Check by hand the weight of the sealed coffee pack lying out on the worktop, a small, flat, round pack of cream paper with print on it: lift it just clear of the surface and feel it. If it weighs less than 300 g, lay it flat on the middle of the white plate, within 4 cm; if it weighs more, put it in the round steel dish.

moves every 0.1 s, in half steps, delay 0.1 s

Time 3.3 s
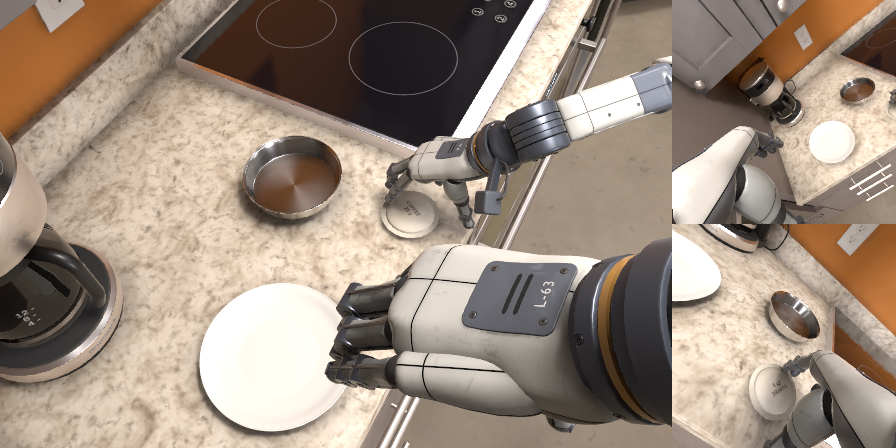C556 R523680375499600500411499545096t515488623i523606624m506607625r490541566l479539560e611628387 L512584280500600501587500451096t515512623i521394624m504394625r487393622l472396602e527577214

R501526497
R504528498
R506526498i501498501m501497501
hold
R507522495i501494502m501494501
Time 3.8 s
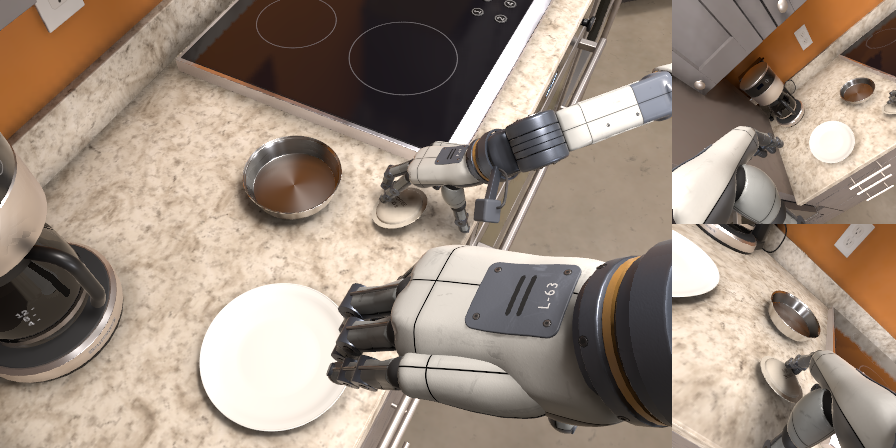C556 R522682375495600502411495545096t515488623i523611622m506611624r490541566l479539560e611630386 L512584280500600501587500451096t515512623i521394624m504394625r487393622l472396602e527577214

Ri501492503m501493502
R507518495i501491503m501492502
R508510494i501491503m501492502
R508500494i501490504m502491502
R505482496i501491503
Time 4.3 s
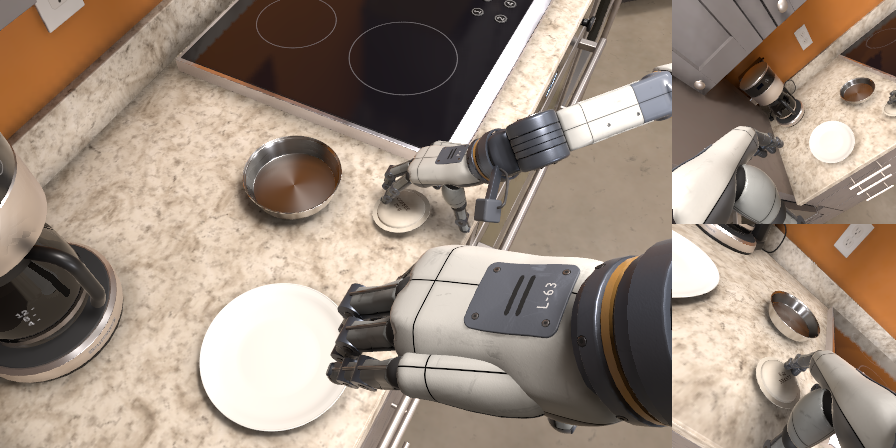C556 R523681375495600502411495546096t515488623i524607624m506607625r490541566l479539560e611630387 L512584280500600501587500451096t515512623i521394624m504394625r487393622l472396602e527577214

R499466498
R483454505i500498501m500501500
R465456511i499504499m499504499
R459472511i499506498m499505499
R463490509500498500500
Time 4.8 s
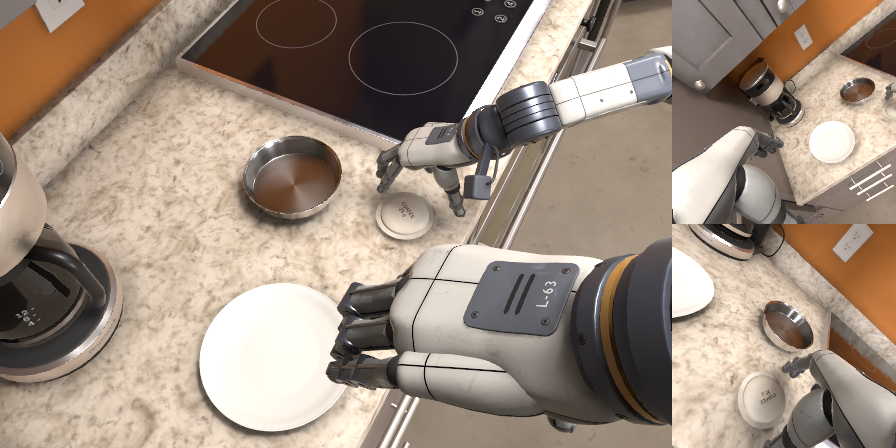C556 R518672376499600500411499545096t515488623i524603625m507604626r490541566l479539560e607626387 L512584280500600501587500451096t515512623i521394624m504394625r487393622l472396602e527577214

R481498506
R494500502
hold
hold
R501514497
R502526495
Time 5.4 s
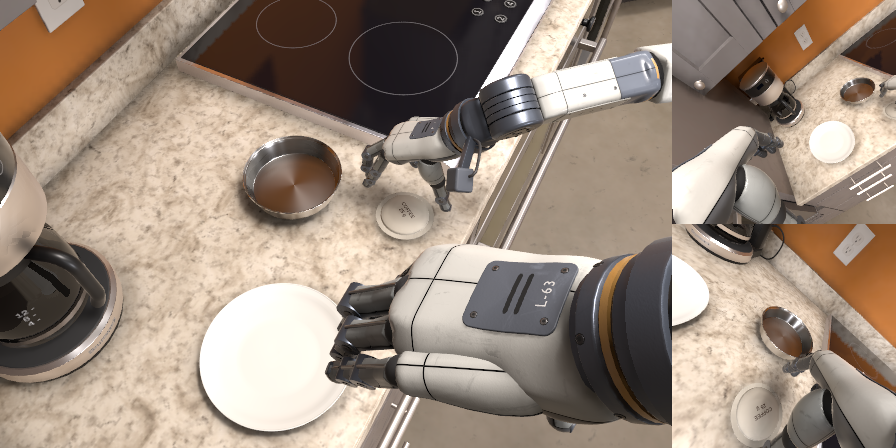C556 R515672377499600500410499544096t515488623i523603625m507606625r490541566l479539560e603626386 L512584280500600501587500451096t515512623i521394624m504394625r487393622l472396602e527577214

R502538495
R501542497
R499542498
R499532498
R500522500
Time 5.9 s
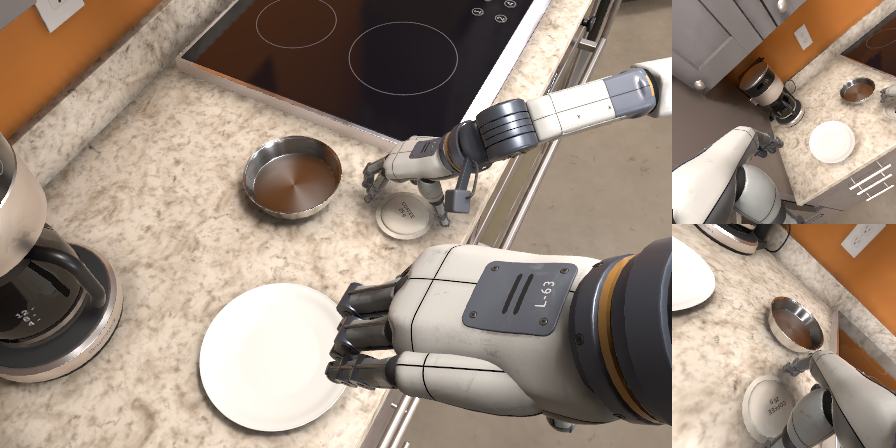C556 R515681376499600500410499544096t515488623i523603625m507606625r490541566l479539560e604629384 L512584280500600501587500451096t515512623i521394624m504394625r487393622l472396602e527577214

R501514502
R500508500
hold
hold
R500502500
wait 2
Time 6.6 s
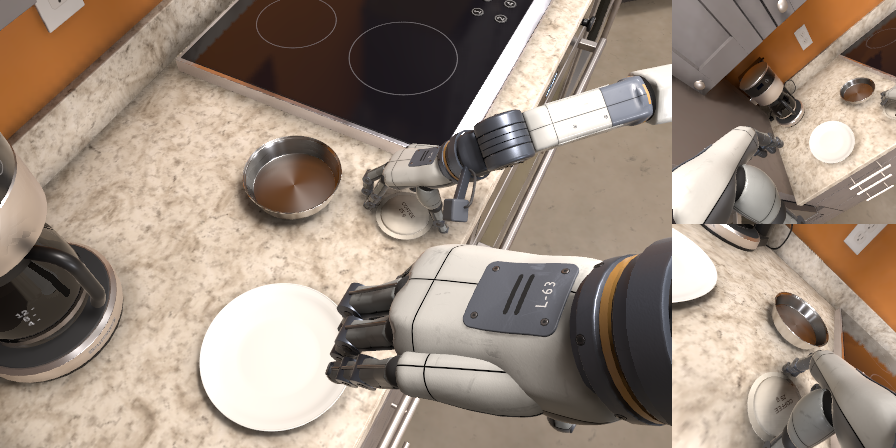C556 R515684376498600500410498544096t515487623i523603625m506606625r490541566l479539560e604631384 L512584280500600501587500451096t515512623i521394624m504394625r487393622l472396602e527577214

Rt500512502i500490500m500488500
hold
Rt500515501i500490499m500488500
Rt500505501i500503500m500499501
Rt500507501i500502500m500499500r500500498l500500498
Rt501505501i500499501m500501500r500500497
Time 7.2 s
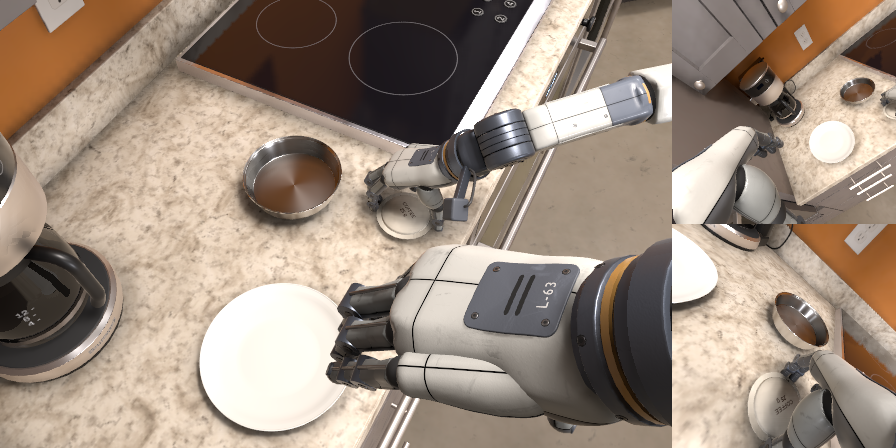C556 R515684376499600500410499544083t515496624i523594625m506594625r490541566l479539560e604630384 L512584280500600501587500451096t515512623i521394624m504394625r487393622l472396602e527577214

Rt501507501i500497500m500499500l500500497
Rr500500497
Rm500498500r500500497l500500498
Ri500499500l500501498
Rr500501498
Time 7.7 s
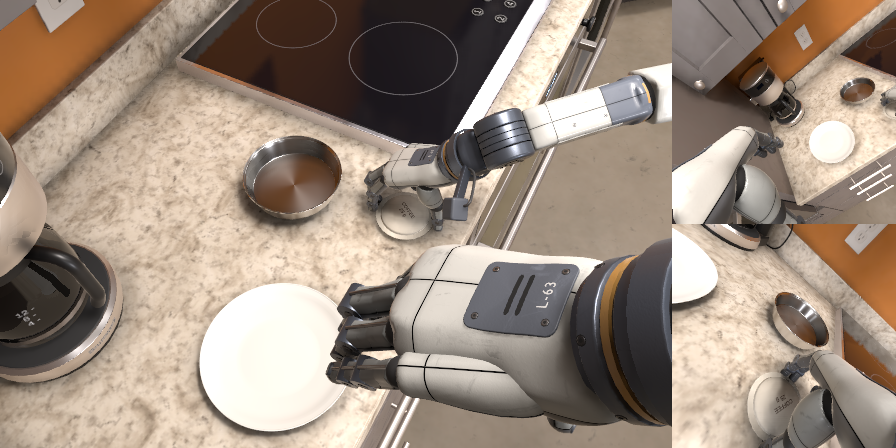C556 R515684376499600500410499544082t515497624i524594626m506594625r490540561l479539556e604630384 L512584280500600501587500451096t515512623i521394624m504394625r487393622l472396602e527577214

R500500500t500507501
R500494500
R501486502
R501476502
R500472500t500504500i500497500
R499474498
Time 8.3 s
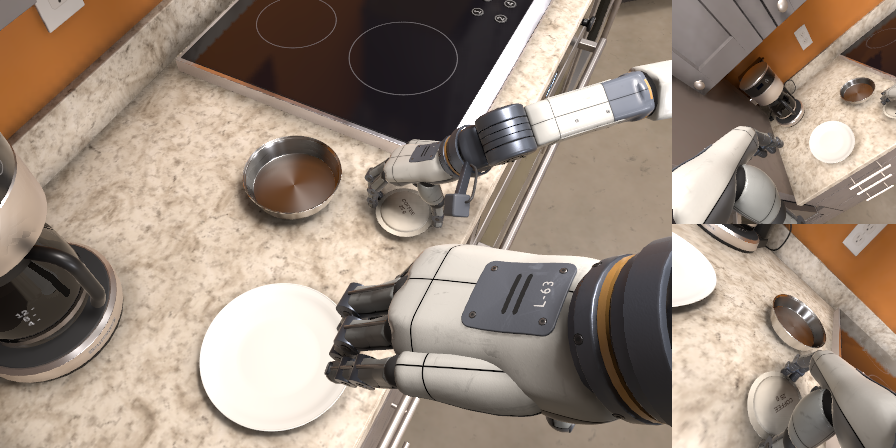C556 R515681376499600500410499544081t515499625i524595625m506594625r490541560l478540555e604629385 L512584280500600501587500451096t515512623i521394624m504394625r487393622l472396602e527577214

R500482500
hold
hold
hold
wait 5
R489488485500498500500
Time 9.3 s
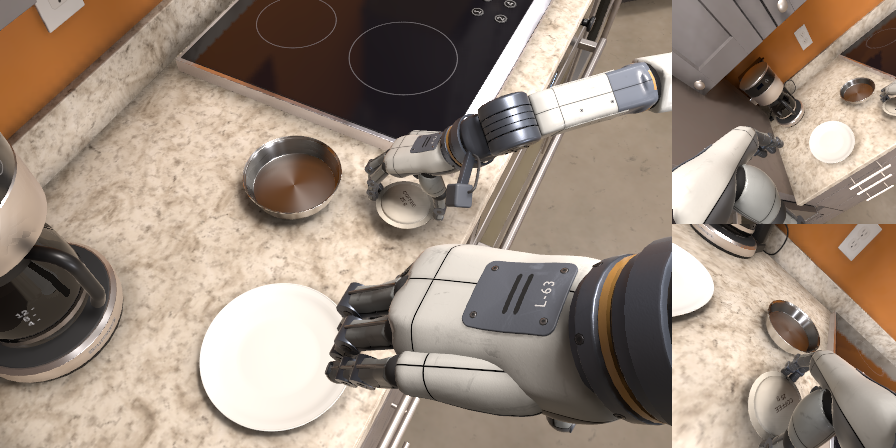C556 R515678376499600500410499544081t515499624i524595625m506594625r490541560l478540555e604628385 L512584280500600501587500451096t515512623i521394624m504394625r487393622l472396602e527577214

R477476471500496500500
R463470455500494500500
R455474441502492499500
R444484426502490499500
R435494419500490500500e430506448
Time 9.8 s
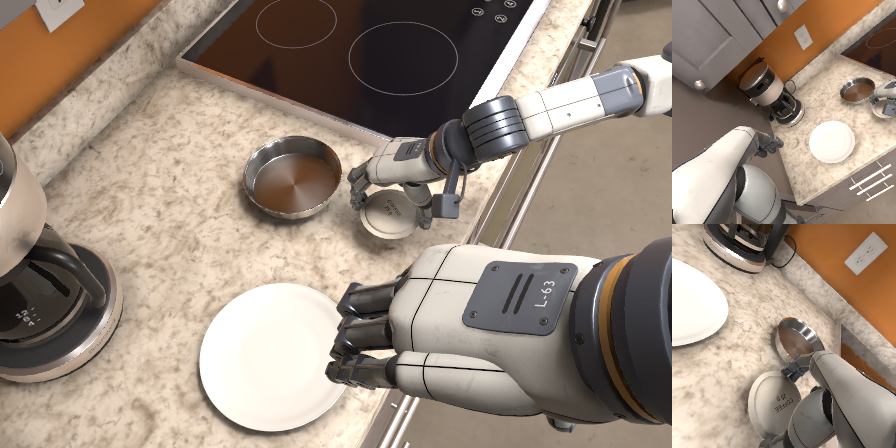C556 R508672367499600500409499540081t515499624i524595625m506594625r490541560l478540555e595626382 L512584280500600500587500451096t515512623i521394624m504394625r487393622l472396602e527577214

R432500414500488500500
R433500411500488500500
R434498413501488502500
R432500414501488502500e435474430
R433500416501490502500
